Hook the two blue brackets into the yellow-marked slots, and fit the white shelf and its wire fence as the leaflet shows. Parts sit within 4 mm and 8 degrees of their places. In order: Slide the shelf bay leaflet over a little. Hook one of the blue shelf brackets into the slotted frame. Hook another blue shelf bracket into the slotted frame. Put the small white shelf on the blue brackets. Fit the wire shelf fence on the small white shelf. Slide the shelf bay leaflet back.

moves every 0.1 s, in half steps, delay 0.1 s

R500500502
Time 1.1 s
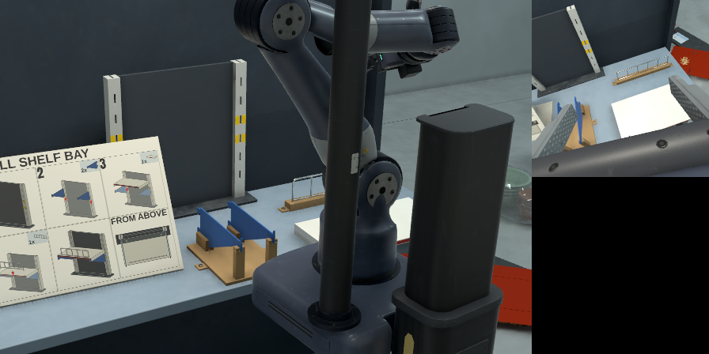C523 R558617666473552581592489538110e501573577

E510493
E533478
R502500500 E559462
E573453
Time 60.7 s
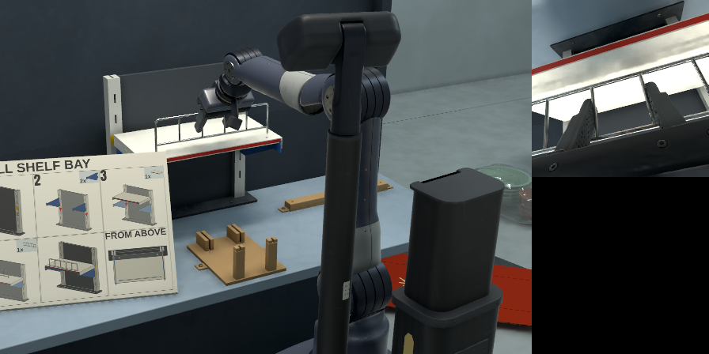C523 R469664708468576556414500450059e539614607

hold
R501502498501500502500
R501504496503500503500
R501504496
R501504496504500501500
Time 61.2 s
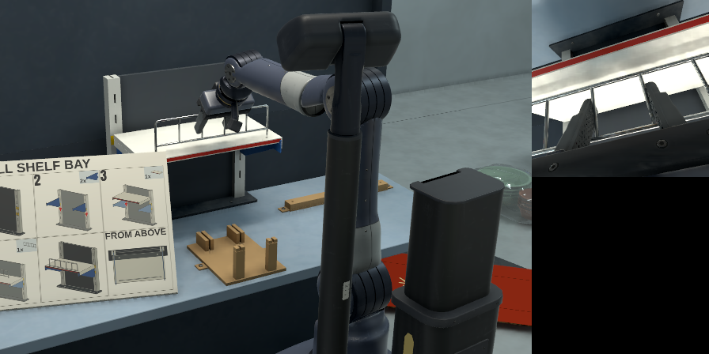C523 R469665708467575557413500450059e539614606

R501506498
R502506499
R499504502
R499502502
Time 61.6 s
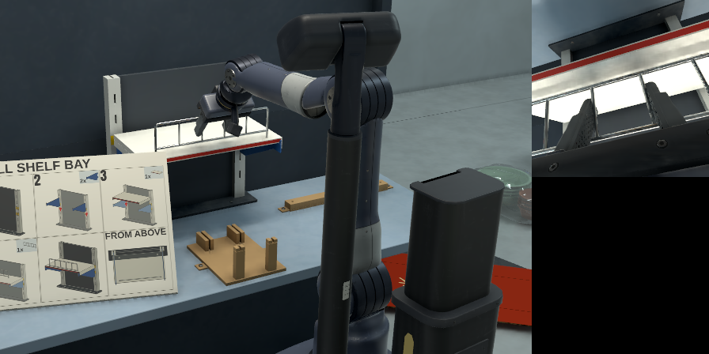C523 R469666707466574558413500450059e540614606

R499502502
R501502502
R502504501500500500500
R502508501
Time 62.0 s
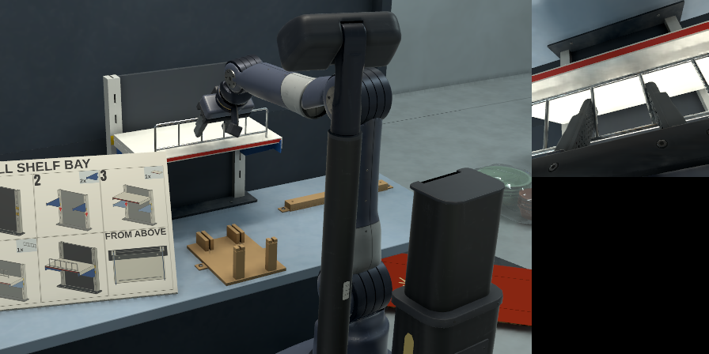C523 R468667708466574558414500449059e539614606

R502508501
R502508501
R502506499502500501500
R501506498
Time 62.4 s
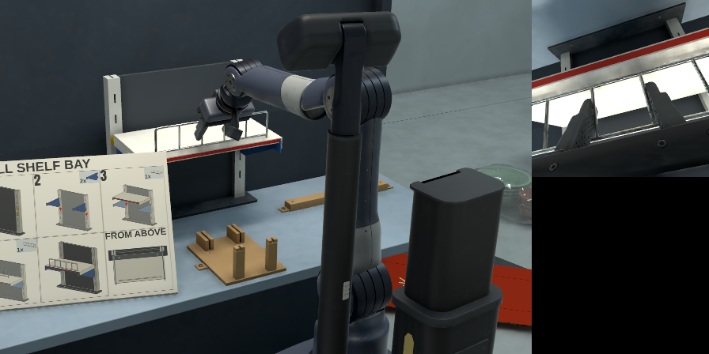C523 R469669708466574558414500449059e539614606

R501506498501500502500
R500508500
R502504501502500501500
hold
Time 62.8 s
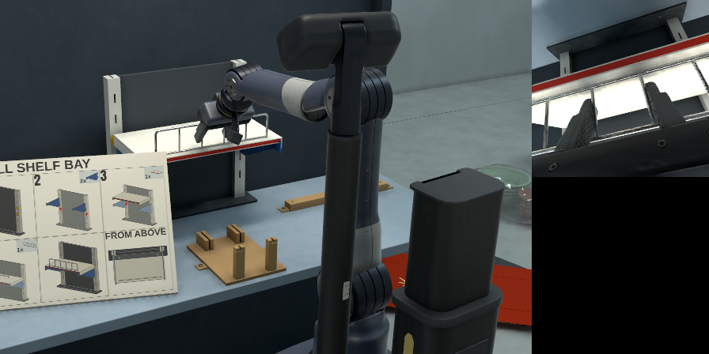C523 R469670708465573559414500449059e540614606

hold
R499504502
R498502506
hold
hold
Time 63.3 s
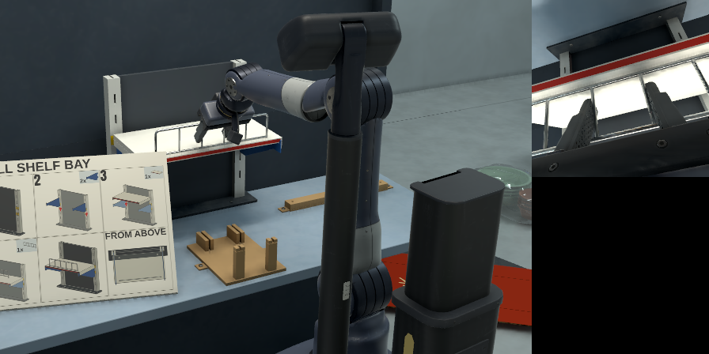C523 R468670708465573559414500449059e539614606

hold
R502502501
hold
hold
R502504501500500500515
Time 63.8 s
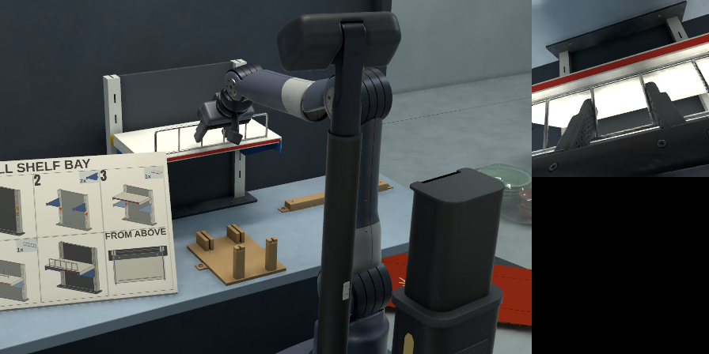C523 R468670708465573559414500449059e539614606

hold
hold
hold
R500498500
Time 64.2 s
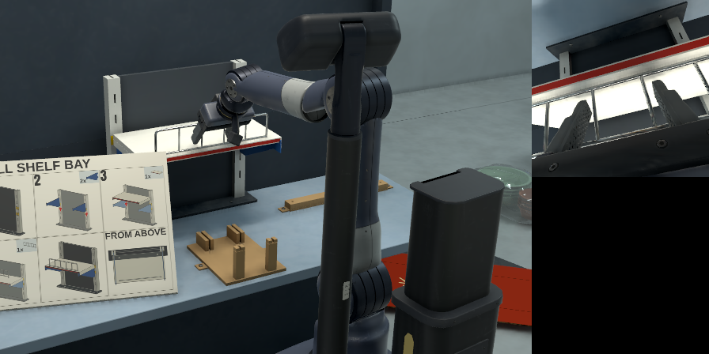C523 R468671708465573559414500449074e539614606

hold
R504490493
R514474479
R523458463
R531444448
